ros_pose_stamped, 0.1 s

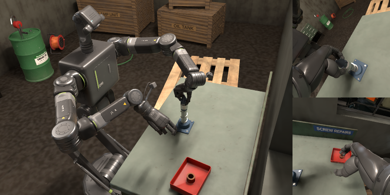R 502 -154 242, 14 38 -91, 94 -35 0, 60, tips 15 9 125, 23 84 125, 7 84 125, -10 40 66, -21 40 59. L 481 126 193, 0 0 -100, 85 -53 -1, 30, tips 13 -24 124, 24 -67 125, 5 -71 125, -10 -43 56, -22 -42 51. Base. Camera 870 -956 1072, -40 70 -59, 89 44 -8
right_pose: {position: {x: 0.5020, y: -0.1542, z: 0.2422}, orientation: {x: -0.802, y: -0.559, z: -0.171, w: 0.120}}
right_gripper: {position: 0.0599}
right_thumb: {thumb_x: 0.0153, thumb_y: 0.0092, thumb_z: 0.1246}
right_index: {index_x: 0.0233, index_y: 0.0843, index_z: 0.1254}
right_middle: {middle_x: 0.0066, middle_y: 0.0840, middle_z: 0.1251}
right_ring: {ring_x: -0.0098, ring_y: 0.0402, ring_z: 0.0659}
right_little: {little_x: -0.0212, little_y: 0.0395, little_z: 0.0591}
left_pose: {position: {x: 0.4808, y: 0.1256, z: 0.1928}, orientation: {x: -0.874, y: -0.485, z: 0.001, w: 0.003}}
left_gripper: {position: 0.0302}
left_thumb: {thumb_x: 0.0132, thumb_y: -0.0238, thumb_z: 0.1240}
left_index: {index_x: 0.0239, index_y: -0.0674, index_z: 0.1248}
left_middle: {middle_x: 0.0052, middle_y: -0.0705, middle_z: 0.1249}
left_ring: {ring_x: -0.0102, ring_y: -0.0427, ring_z: 0.0558}
left_little: {little_x: -0.0219, little_y: -0.0416, little_z: 0.0510}
base: {forward: 0.0000, left: 0.0000, turn_left: 0.000}

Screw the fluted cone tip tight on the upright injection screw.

right_pose: {position: {x: 0.5020, y: -0.1547, z: 0.2418}, orientation: {x: -0.803, y: -0.559, z: -0.171, w: 0.120}}
right_thumb: {thumb_x: 0.0153, thumb_y: 0.0095, thumb_z: 0.1247}
right_index: {index_x: 0.0233, index_y: 0.0845, index_z: 0.1254}
right_middle: {middle_x: 0.0065, middle_y: 0.0841, middle_z: 0.1251}
right_ring: {ring_x: -0.0098, ring_y: 0.0402, ring_z: 0.0655}
right_little: {little_x: -0.0218, little_y: 0.0396, little_z: 0.0583}
left_pose: {position: {x: 0.4802, y: 0.1254, z: 0.1928}, orientation: {x: -0.873, y: -0.488, z: -0.001, w: 0.002}}
left_gripper: {position: 0.0161}
left_thumb: {thumb_x: 0.0137, thumb_y: -0.0298, thumb_z: 0.1230}
left_index: {index_x: 0.0234, index_y: -0.0649, index_z: 0.1243}
left_middle: {middle_x: 0.0057, middle_y: -0.0670, middle_z: 0.1239}
left_ring: {ring_x: -0.0104, ring_y: -0.0430, ring_z: 0.0554}
left_little: {little_x: -0.0213, little_y: -0.0410, little_z: 0.0519}
